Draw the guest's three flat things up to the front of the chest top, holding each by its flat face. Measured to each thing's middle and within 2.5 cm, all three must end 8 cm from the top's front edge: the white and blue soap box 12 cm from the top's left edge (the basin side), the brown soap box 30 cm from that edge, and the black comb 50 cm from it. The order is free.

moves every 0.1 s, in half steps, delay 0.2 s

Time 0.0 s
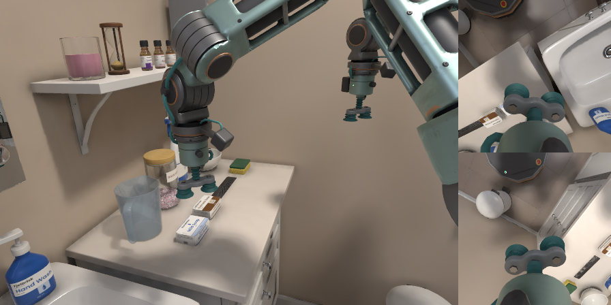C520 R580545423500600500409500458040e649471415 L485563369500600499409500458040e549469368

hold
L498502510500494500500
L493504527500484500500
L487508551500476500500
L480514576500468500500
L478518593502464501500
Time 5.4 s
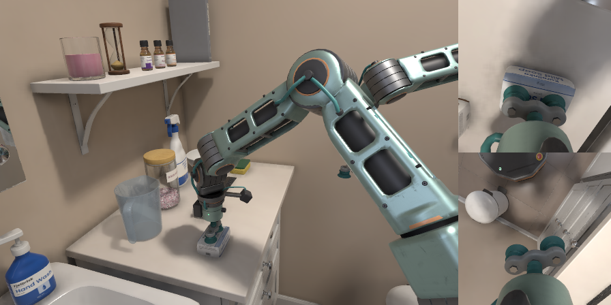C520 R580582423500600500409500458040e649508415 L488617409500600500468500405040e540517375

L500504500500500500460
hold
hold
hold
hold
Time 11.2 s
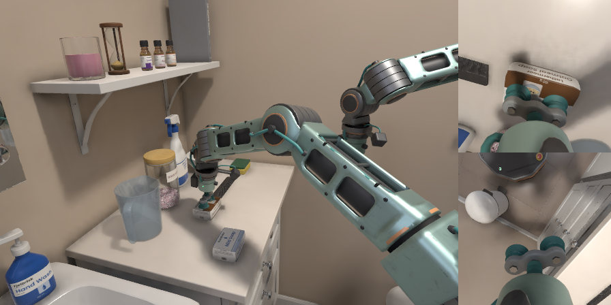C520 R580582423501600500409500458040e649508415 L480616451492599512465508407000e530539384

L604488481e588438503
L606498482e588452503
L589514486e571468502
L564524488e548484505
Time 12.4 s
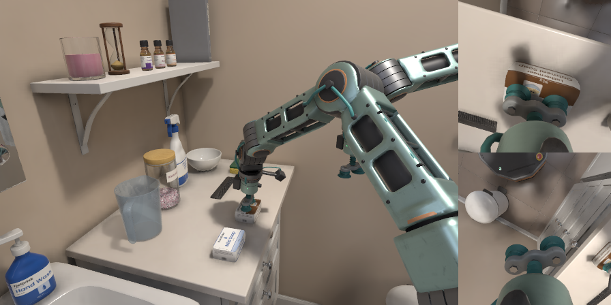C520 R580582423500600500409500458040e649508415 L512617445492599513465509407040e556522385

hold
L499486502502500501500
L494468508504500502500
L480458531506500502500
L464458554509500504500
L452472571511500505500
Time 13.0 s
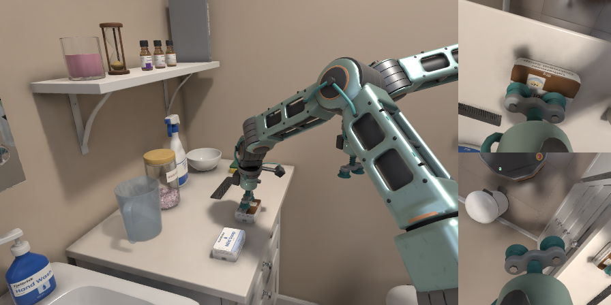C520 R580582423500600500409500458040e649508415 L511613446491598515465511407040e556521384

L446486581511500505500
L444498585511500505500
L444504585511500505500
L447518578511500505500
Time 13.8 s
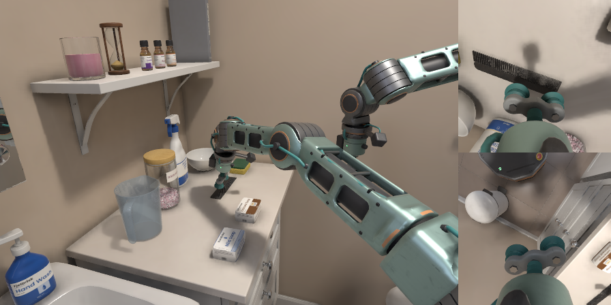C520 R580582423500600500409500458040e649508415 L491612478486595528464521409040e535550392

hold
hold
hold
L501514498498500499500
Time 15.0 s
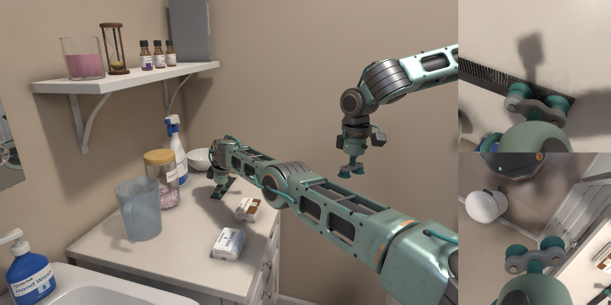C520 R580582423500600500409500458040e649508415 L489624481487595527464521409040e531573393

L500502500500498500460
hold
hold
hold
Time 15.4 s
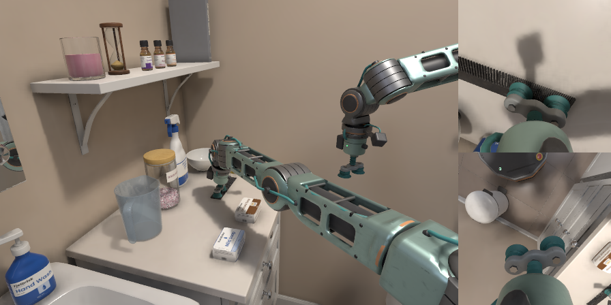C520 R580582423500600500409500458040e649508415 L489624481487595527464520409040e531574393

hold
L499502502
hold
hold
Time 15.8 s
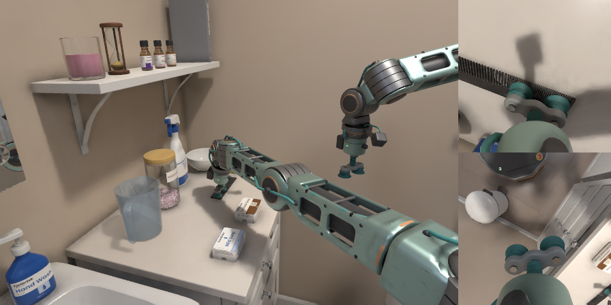C520 R580582423500600500409500458040e649508415 L489624481487596526464520409000e531574393

L498482504
L500460504e506460501
L514438504e513420501
L533430503
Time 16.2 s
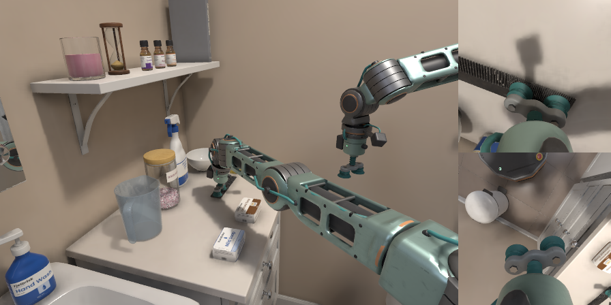C520 R580582424501600500409501458040e649508415 L489622481487596526464520409000e531573393

L568452503502502501500
L597482502
L608498501
L608502501
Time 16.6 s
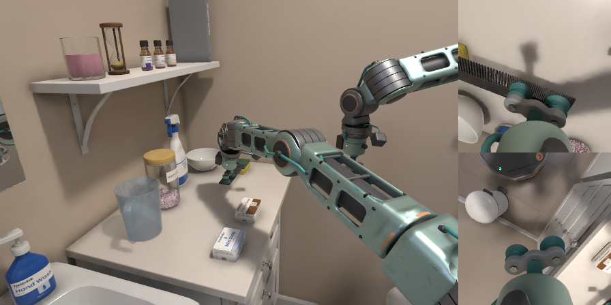C520 R580582423501600500409501458040e649508415 L499611481487595527464520409000e537554394

L600516501
L582532502
L548550501
L515560500
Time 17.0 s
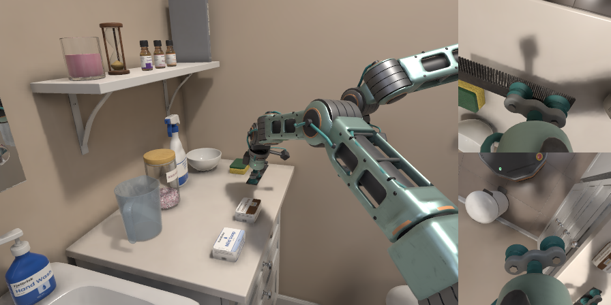C520 R580582423501600500409500458040e649508415 L522613481486595526464520409000e552539394

L500548500503500499500
L499528502503500499530
L500510500
L500504500
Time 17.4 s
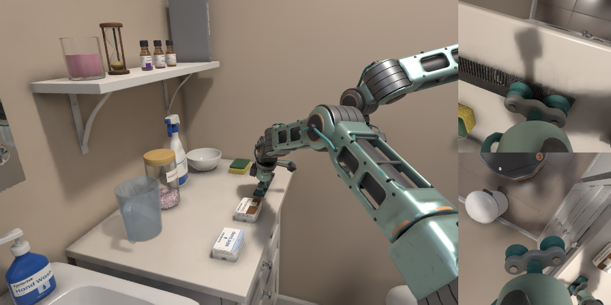C520 R579582424501600500409501458040e649508415 L525623481487596526464520409000e555543396

hold
hold
hold
hold
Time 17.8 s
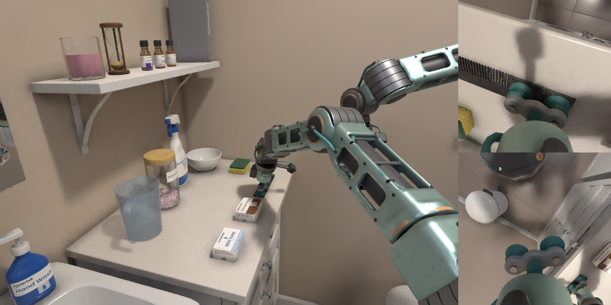C520 R580582423500600500409500458040e649508415 L525624481487595527464520409040e555544397

L500482500
L501458498
L505428489
L512408477
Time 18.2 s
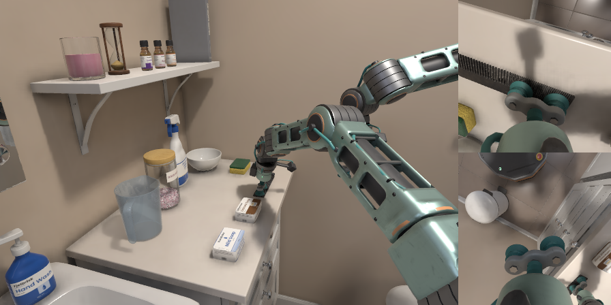C520 R580582424501600500409500458040e649508415 L525622481487595527464521409040e555543396

L520406463
L525416452e535418458
L521438455
L517458466
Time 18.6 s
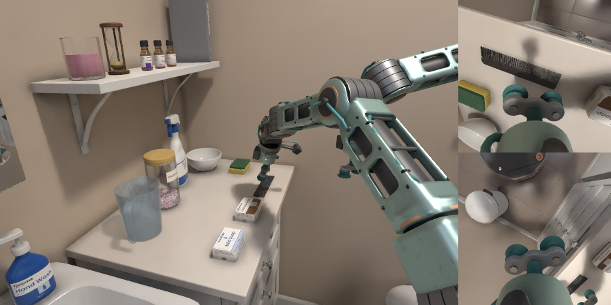C520 R580582423501600500409500458040e649508415 L528603475487595528464521409040e558528390

L508480482
hold
hold
hold
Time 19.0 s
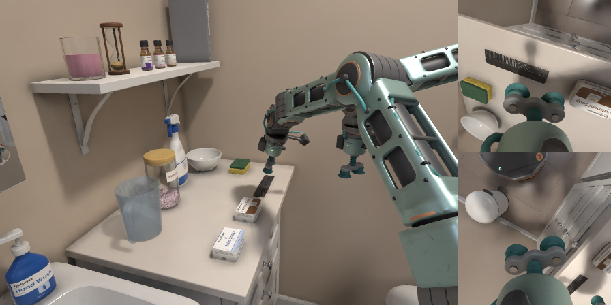C520 R580582423501600500409500458040e649508416 L531595469486595527464521409040e563518384

hold
hold
hold
hold
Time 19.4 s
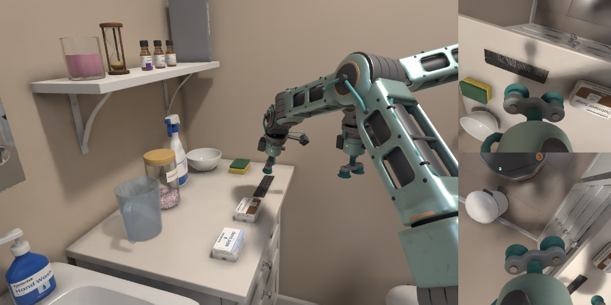C520 R580582423500600500409500458040e649508416 L531596469487595527464521409040e563518384

hold
hold
hold
hold
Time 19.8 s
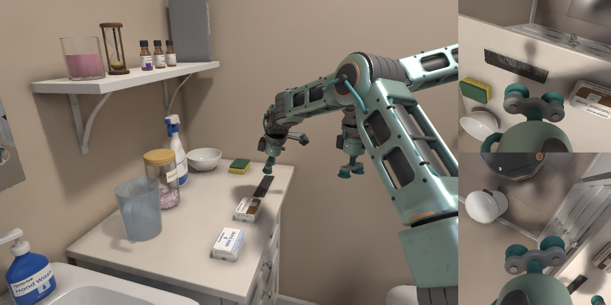C520 R580582423500600500409500458040e649508415 L531596469487595527464521409040e563518384

done
